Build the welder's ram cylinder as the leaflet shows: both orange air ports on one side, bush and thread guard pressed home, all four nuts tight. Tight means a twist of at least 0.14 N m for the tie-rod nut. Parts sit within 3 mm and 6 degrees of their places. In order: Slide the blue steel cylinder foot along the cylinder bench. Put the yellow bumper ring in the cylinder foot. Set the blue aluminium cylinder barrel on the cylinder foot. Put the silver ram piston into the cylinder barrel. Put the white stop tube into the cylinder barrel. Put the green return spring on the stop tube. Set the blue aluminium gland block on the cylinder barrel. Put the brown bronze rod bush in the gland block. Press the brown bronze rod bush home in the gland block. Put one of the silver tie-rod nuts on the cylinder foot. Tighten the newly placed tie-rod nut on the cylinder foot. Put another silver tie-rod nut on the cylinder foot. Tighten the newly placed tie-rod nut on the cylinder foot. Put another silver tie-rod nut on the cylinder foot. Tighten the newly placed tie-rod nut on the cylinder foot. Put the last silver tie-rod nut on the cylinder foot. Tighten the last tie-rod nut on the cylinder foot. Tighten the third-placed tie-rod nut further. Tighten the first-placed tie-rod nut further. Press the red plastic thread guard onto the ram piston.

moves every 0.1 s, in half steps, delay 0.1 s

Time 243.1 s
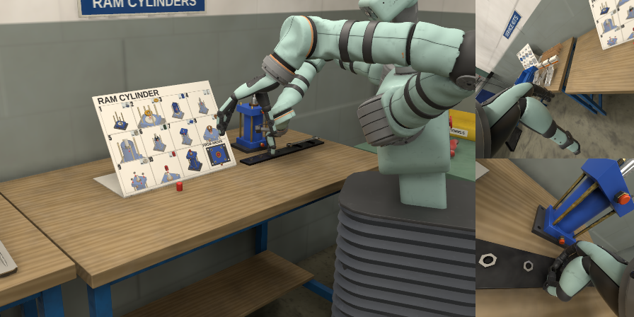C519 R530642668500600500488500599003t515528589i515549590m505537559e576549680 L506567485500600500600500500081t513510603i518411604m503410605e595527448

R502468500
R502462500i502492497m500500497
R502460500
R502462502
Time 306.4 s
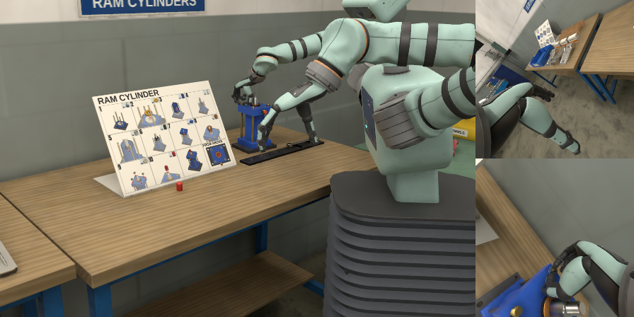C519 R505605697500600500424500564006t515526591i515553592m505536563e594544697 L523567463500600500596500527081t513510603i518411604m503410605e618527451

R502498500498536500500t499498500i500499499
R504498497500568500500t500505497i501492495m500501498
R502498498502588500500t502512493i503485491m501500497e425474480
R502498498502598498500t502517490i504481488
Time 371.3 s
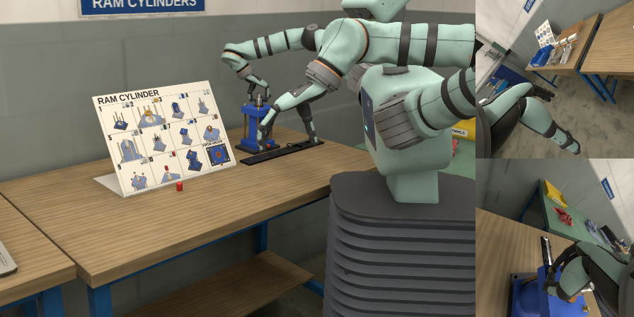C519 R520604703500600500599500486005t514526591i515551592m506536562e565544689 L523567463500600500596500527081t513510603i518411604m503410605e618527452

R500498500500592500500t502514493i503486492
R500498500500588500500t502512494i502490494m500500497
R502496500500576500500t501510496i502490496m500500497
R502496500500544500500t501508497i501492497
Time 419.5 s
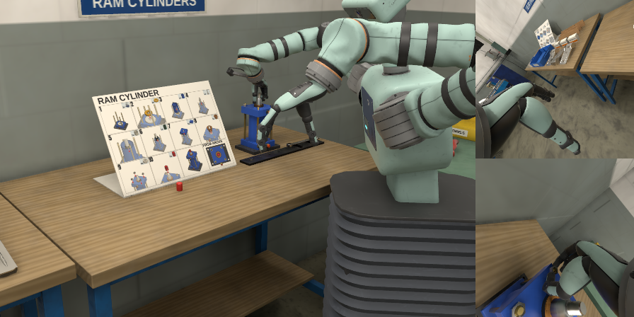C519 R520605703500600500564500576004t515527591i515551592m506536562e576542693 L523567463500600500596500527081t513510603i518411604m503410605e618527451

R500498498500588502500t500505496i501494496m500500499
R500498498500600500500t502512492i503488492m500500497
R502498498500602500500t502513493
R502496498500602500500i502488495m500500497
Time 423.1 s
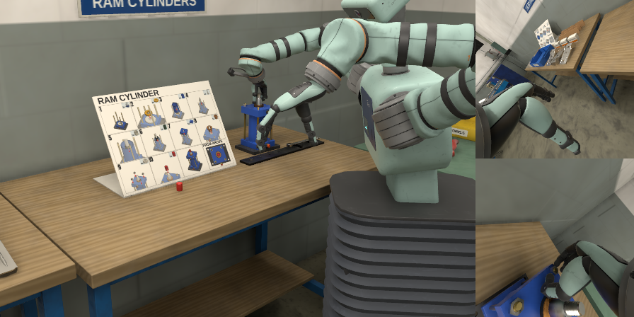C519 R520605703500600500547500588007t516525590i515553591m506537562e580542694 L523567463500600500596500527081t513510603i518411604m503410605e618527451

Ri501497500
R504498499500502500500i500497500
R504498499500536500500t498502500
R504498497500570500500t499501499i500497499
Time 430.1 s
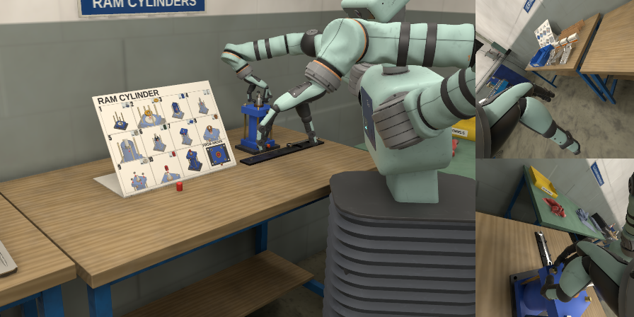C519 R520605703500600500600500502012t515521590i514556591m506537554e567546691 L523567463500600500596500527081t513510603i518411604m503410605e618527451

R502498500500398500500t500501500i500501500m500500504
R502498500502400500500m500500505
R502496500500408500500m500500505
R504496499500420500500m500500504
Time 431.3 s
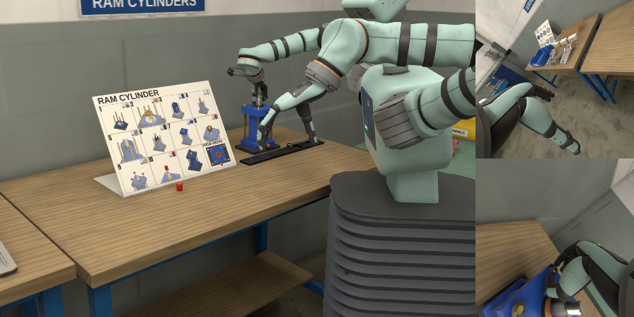C519 R520605703500600500554500584006t514526590i515554591m505536562e579543694 L523567463500600500596500527081t513510603i518411604m503410605e618527451

R502498500500506500500i500496500
R502498500500536500500t500501500
R502498500500568500500t500502500i500498500
R500498500500588500500t500501498i500497498
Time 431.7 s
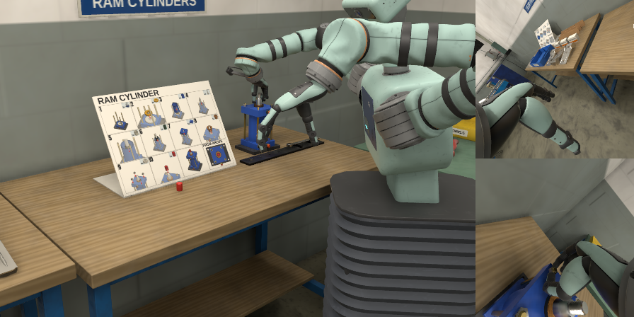C519 R520605703500600500575500566004t514527591i515551592m505536562e574543693 L523567463500600500596500527081t513510603i518411604m503410605e618527451

R500498500500600500500t502509495i502490495m500500498
R502498500500604500500t502514492i503485491m500500497
R502496498500602500500t502512494i503487493
R502496500500602500500t502512495m500500497
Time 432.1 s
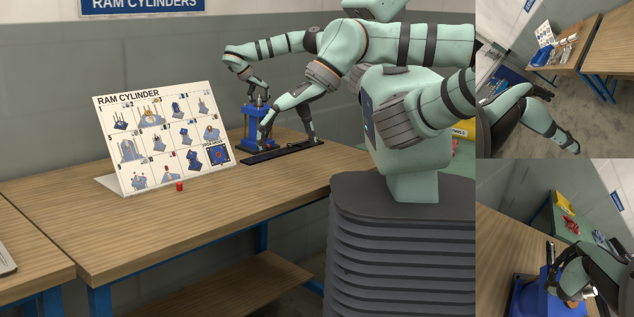C519 R520605703500600500600500494001t514528589i515549591m505537560e566547691 L523567463500600500596500527081t513510603i518411604m503410605e618527451

R502496498500602500500t502510496i502490495m500500497
R500496498500602500500t502508497i502491496
R500496500500600502500t501506497i501493497m500500497
R502496500500594502500t501505498i500495498
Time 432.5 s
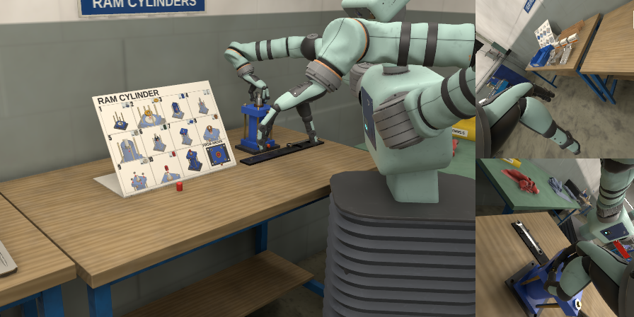C519 R520605703500600500567500426002t514528590i516549591m505537557e569553693 L523567463500600500596500527081t513510603i518411604m503410605e618527451

R502496500500582500500t501503498i500496498m500500498
R502496500500548500500t501502499i500498499m500500498
Rt501501499m500501499
Rt501501500i500499500m500501501
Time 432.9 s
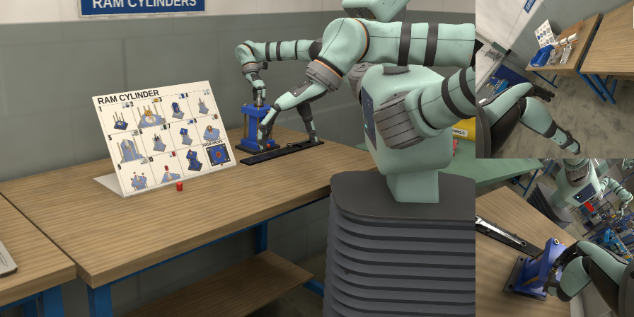C519 R520605703501600500533500406003t514527590i515549591m505537554e575555696 L523567463500600500596500527081t513510603i518411604m503410605e618527451

R500496498500500502500m500500502
hold
Rt501502499m500500502
hold
hold
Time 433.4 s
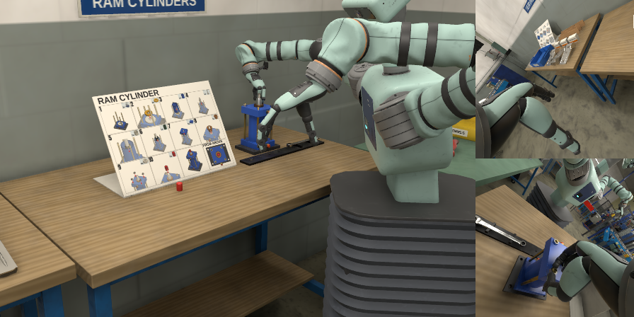C519 R520605703500600500533500406003t514527590i515549592m505537557e575555696 L523567463500600500596500527081t513510603i518411604m503410605e618527451

Rt500501500i500499500
R502498498500492500500t500500501i500499500m500500499
R502498498500464500500t500499500i500501500
R502498500500432500500t500498500i500502500
R502498500500412500500t500497500i500503500
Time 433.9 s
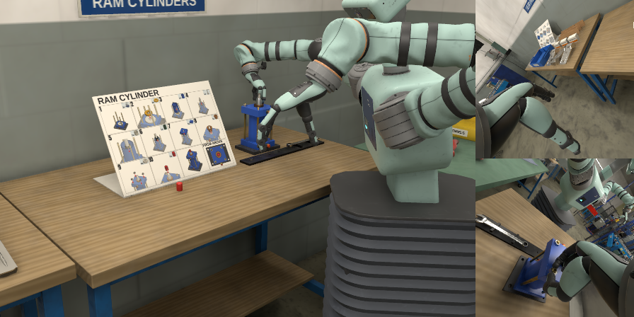C519 R520605703500600500551500414005t514526591i515550592m505537556e570554694 L523567463500600500596500527081t513510603i518411604m503410605e618527451

R504498499500400500500t500496500i500503500
R504498499500396500500i499506500m500499503
R504498499500396500500i499507500m500499504
R504496501502396500500m500500505
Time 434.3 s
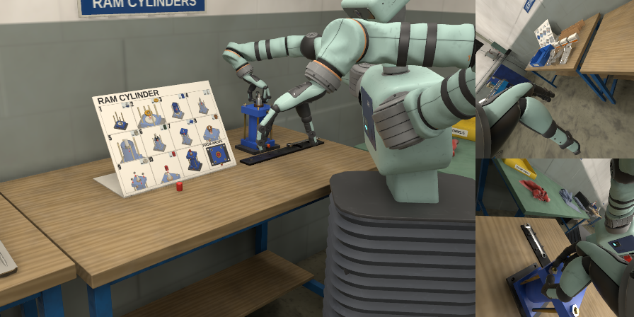C519 R520605703500600500596500472010t514523590i515554591m505536557e566548691 L523567463500600500596500527081t513510603i518411604m503410605e618527451

R504496501502398500500i499504501
R504498499500398500500i500500501m500500502
R504498499500400500500i500498500
R502496500500408500500m500500501
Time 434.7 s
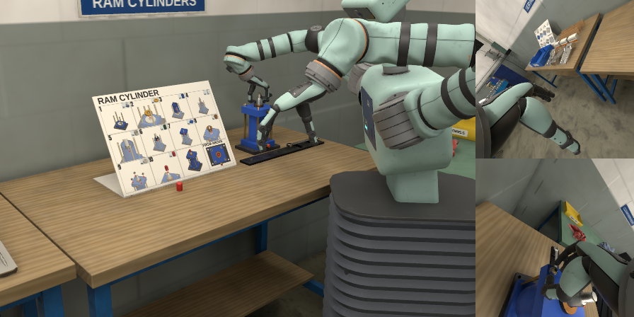C519 R520605703500600500587500549013t514522590i514558592m505536561e572543692 L523567463500600500596500527081t513510603i518411604m503410605e618527451

R502496500500422500500
R502496500500454500500
R502498500t500501500
hold
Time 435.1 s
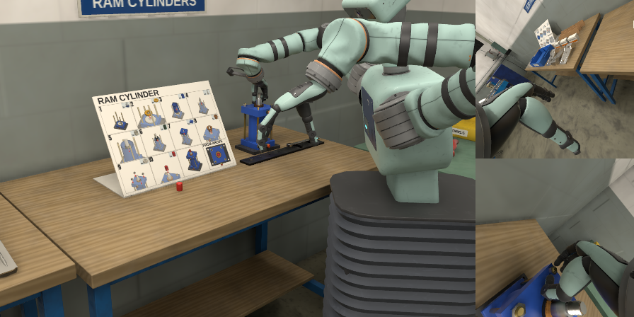C519 R520605703500600500555500583012t515522590i514557591m505537562e578543694 L523567463500600500596500527081t513510603i518411604m503410605e618527451

R502498500500500500500
hold
hold
R504496499500496500500t500502500i501497500
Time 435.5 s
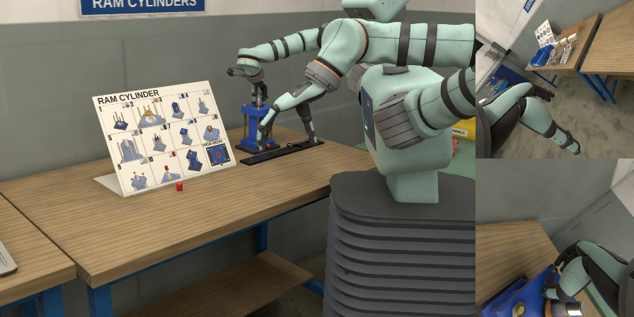C519 R520605703500600500555500583011t515523590i514557591m505537562e578543694 L523567463500600500596500527081t513510603i518411604m503410605e618527451

R504496499500492500500t500504500i501495500
R502498500500494502500t500504500
R502498500500504502500i500495500
R502498498500536500500t500502500i500497500
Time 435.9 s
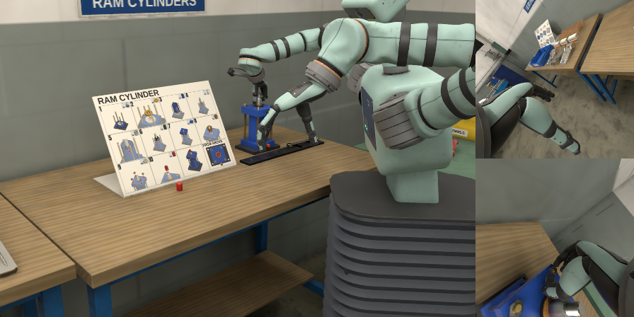C519 R520605703500600500552500585006t515526591i515552591m505537562e579543694 L523567463500600500596500527081t513510603i518411604m503410605e618527451

R502498498500568500500t500502500
R500498498500590500500t500501498i501497498
R500498500500600500500t501508495i502491495m500500498
R502498500500604500500t501510494i502489494m500500497
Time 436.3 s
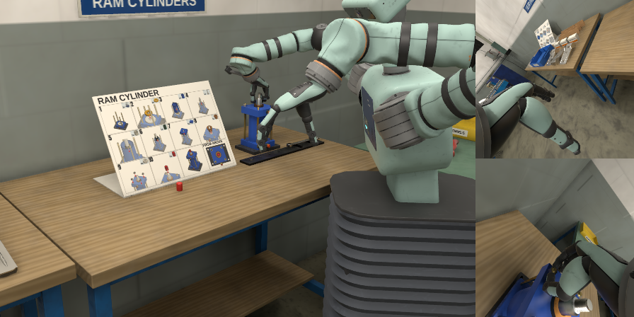C519 R520605703500600500589500545004t515527590i515550591m505537562e570544691 L523567463500600500596500527081t513510603i518411604m503410605e618527451

R502496500500604500500
R500496500500604500500t502511496i502488494m500500497
R500496500500604500500t502510496i502489494m500500497
R502498500500606502500t501509496i501489494
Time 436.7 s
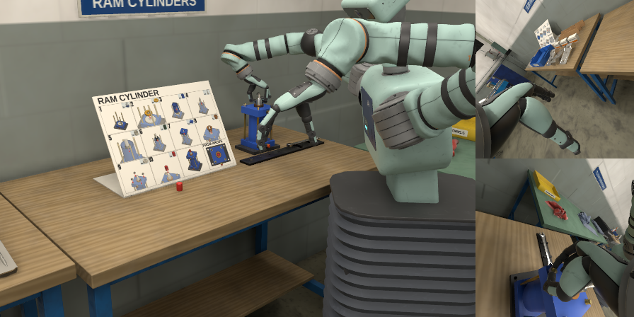C519 R520605703500600500594500467002t515528590i517549592m505537558e566550691 L523567463500600500596500527081t513510603i518411604m503410605e618527451

R502498500500604502500t501507497i499492495m500500497
R502496500500594500500t501505498i500494497
R502496500500582500500t501504498i501495497m500500498
R500496500500550502500t502504499i501496498m500500498
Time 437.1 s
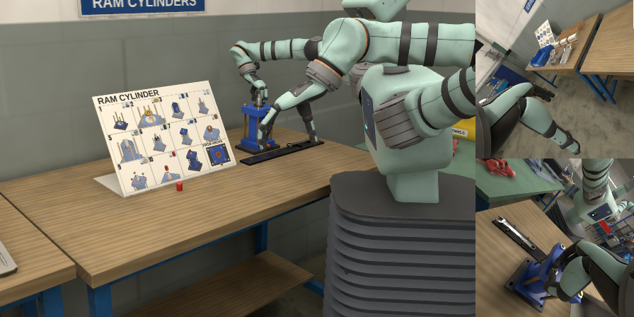C519 R520605703501600500546500411002t514528590i515549591m505537555e573555696 L524567463500600500596500527081t513510603i518411604m503410605e618527451

Rt502503499
Ri500497498m500501498
Rt501502499m500501499
R502496498i500498499
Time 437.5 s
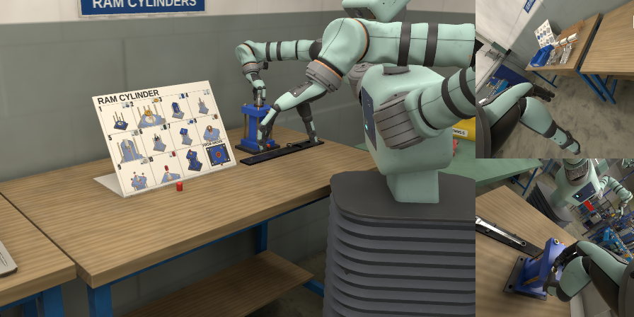C519 R520605703501600500533500406003t515527590i516549591m505538553e575556696 L523567463500600500596500527081t513510603i518411604m503410605e618527451

Rt500501500i500499500m500500501
Rt500499500i500501500m500499501
hold
R502494498t500498500i500503500
R502484498t500497500i500504500
R502468498t499495501i499508500m500500501
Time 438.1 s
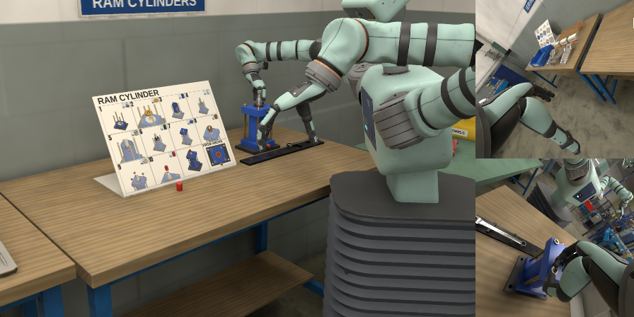C519 R520605703501600500533500406005t515525590i516550592m505537554e575555696 L523567463500600500596500527081t513510603i518411604m503410605e618527451

R503446496t500497500i499508499m500500504
R505428489i499505498m500500505
R501426480i499501500m500500505
R496426466m500500505
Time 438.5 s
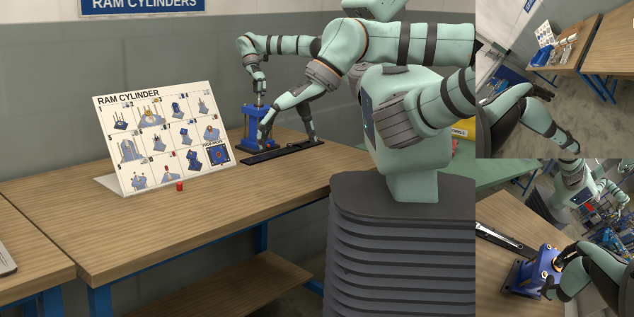C519 R520594702500600500533500406013t514522590i515558591m505537558e575551695 L524567463500600500596500527081t513510603i518411604m503410605e618527451

R489438433
R487454401
R487474383
R488492379498498500500
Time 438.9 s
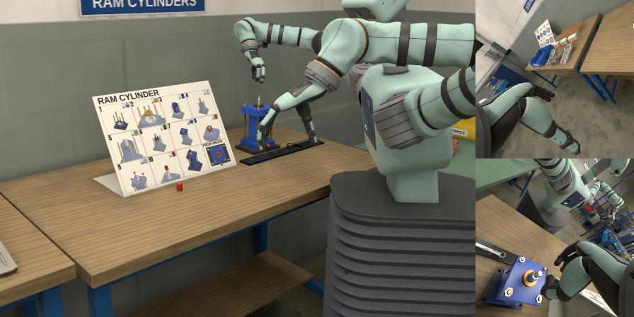C519 R517582686500600501533501406012t515522590i514557592m505536562e577549695 L523567463500600500596500527081t513510603i518411604m503410605e618527451

R488506395498486500500e481506494
R491518418498470500500e462506489
R494530450496450501500e454506484
R497540474496432501500
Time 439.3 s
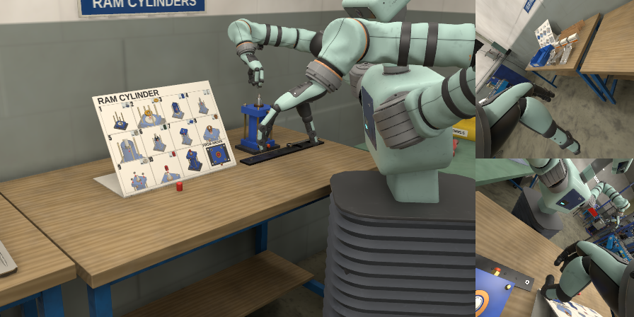C519 R515585665500600501549501413012t515522590i514557592m505537562e570550693 L523567463500600500596500527081t513510603i518411604m503410605e618527451

R500544486498426500500
R502544488500426500500
R502542488500424500500
R500540488500424500500
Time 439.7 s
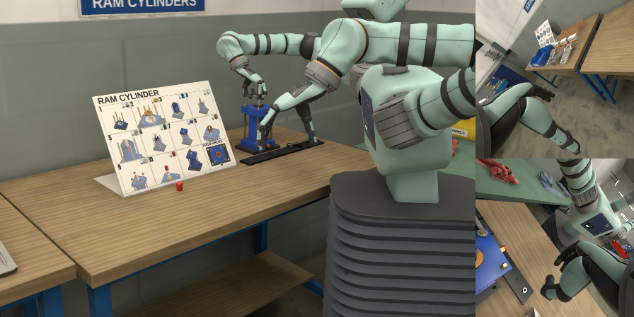C519 R514595662500600500588500452012t515522590i514557592m505537562e560550688 L523567463500600500596500527081t513510603i518411604m503410605e618527451

R500540488500426502500
R500540488500424502500
R501540490500424500500
R501538490500426500500
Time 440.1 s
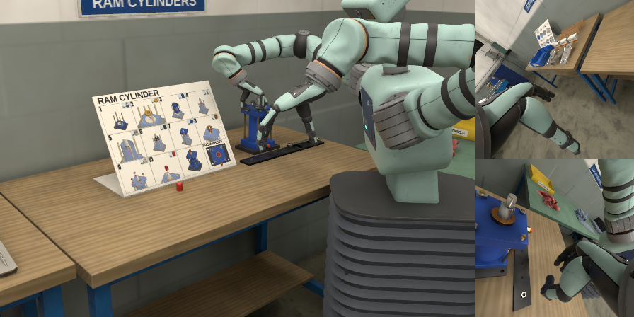C519 R514605659500600500600500509012t515522590i514557592m505537562e554548684 L523567463500600500596500527081t513510603i518411604m503410605e618527451

R501538490500426502500
R501540490500424502500
R500540488500424500500
R501538490500426500500
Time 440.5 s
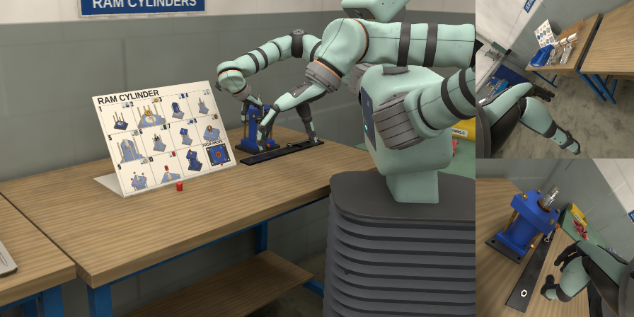C519 R513614657500600500578500562012t515522590i514557592m505537562e551547681 L523567463500600500596500527081t513510603i518411604m503410605e618527451

R501538490500426502500
R501538490500426502500
R501538490500426500500
R501536490500430500500
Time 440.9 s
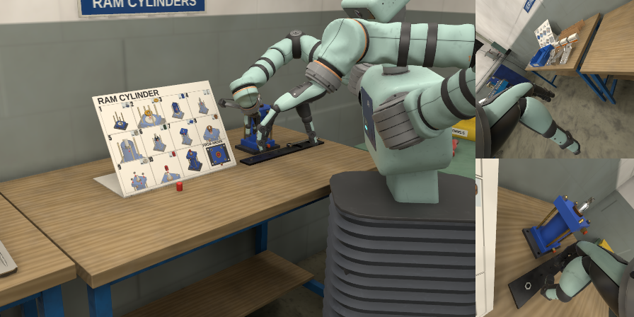C519 R513624655500600500531500595012t515522590i514557592m505537562e550548681 L523567463500600500596500527081t513510603i518411604m503410605e618527451

R501532492498438500500
R501526494498450500500
R501518496498464502500
R502510498500478502500
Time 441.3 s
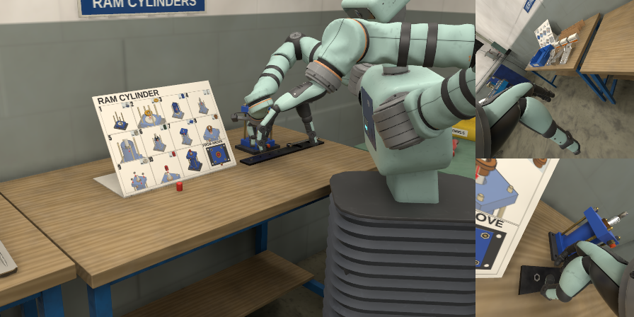C519 R513631653501600500488500599012t515522590i514557592m505537562e551550682 L523567463500600500596500527081t513510603i518411604m503410605e618527451

R502502500500490500500
R502498500
hold
hold
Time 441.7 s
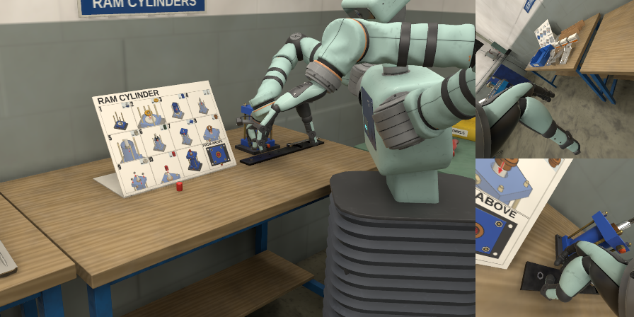C519 R513632652500600500481500598012t515522590i514557592m505537562e552550682 L523567463500600500596500527081t513510603i518411604m503410605e618527451

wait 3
R502518502500502500500
R503540504500504502500
R503542504
R502534502
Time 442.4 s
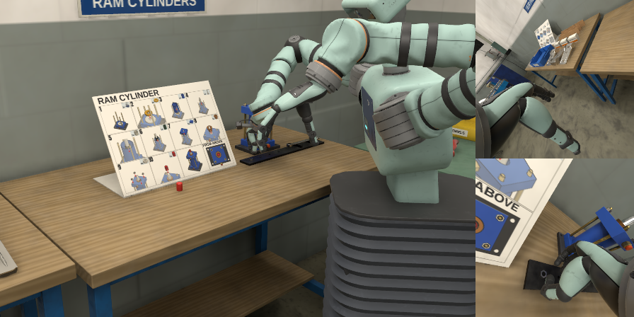C519 R513638653500600500482500598012t515522590i514557592m505537562e550554682 L523567463500600500596500527081t513510603i518411604m503410605e618527451

R502524500
R504514499
R504506501
hold
